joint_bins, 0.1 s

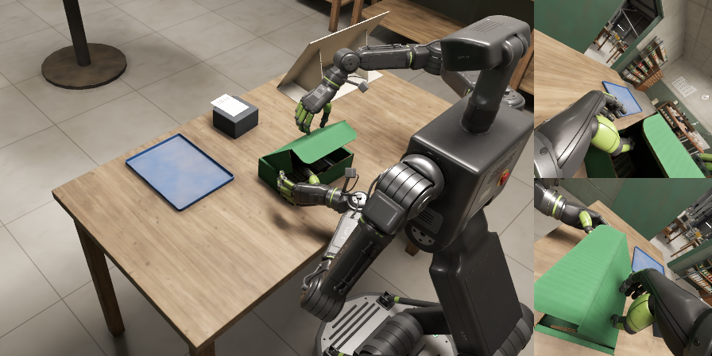R joints 84 34 -86 93 101 -57 -28, 487 -37 950, 1 0 -100, 15 99 0, 45, tips 15 17 124, 22 77 125, 4 77 125, -13 77 122, -28 79 109. L joints 6 35 -62 130 -61 -87 166, 409 143 923, 93 -36 -13, -35 -93 4, 46, tips 15 -16 125, 21 -77 126, 4 -77 125, -13 -77 122, -28 -79 109. Torso joints 414. Base. Camera -275 984 1921, 49 -53 -69, -70 -71 5

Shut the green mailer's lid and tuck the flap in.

128 128 128 128 128 128 128 119 128 128 128 128 128 128 128 128 128 128 128 128 128 128 128 124 140 130 132 129 135 137 122 128 128 128 128 128 128 128 128 128 128 128 128 128 128 128 128 128 128 128
